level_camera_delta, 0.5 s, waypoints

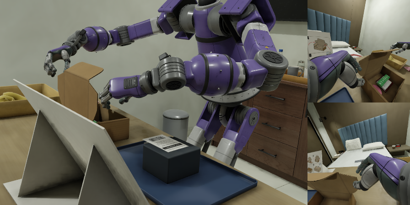R -357 208 1248, 31 65 -69, -87 -11 -49, 26, tips 15 26 124, 21 67 125, 4 68 126, -13 68 122. L -107 242 953, -32 68 66, 95 17 28, 26, tips 15 -26 124, 21 -67 126, 4 -68 125, -12 -67 121. Base. Camera 417, 1 25 97, 100 -4 0

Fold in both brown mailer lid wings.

R476520502487494479499t500500500i500499500 L469490480526466496500t500500500m500500500r500500500 B500500500
